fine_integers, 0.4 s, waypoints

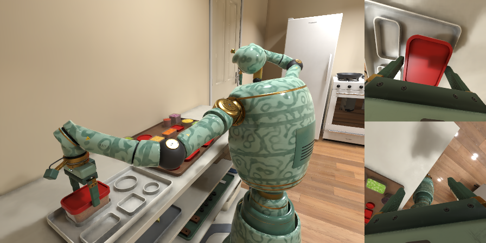R 412 -369 273, 1 0 -100, -42 -91 0, 110. L 214 770 64, 0 1 -100, 95 30 1, 104. Base. Camera -406 829 484, 76 -57 -33, -61 -79 -5
41194,-36878,27321,-30679,6733,-155,11000,21435,77029,6427,-18571,-25332,-136,10395,0,0,0

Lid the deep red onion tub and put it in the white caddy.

41193,-36874,27323,-30677,6733,-151,11000,23604,73349,9415,-18569,-25330,-142,10395,9,-11,-4
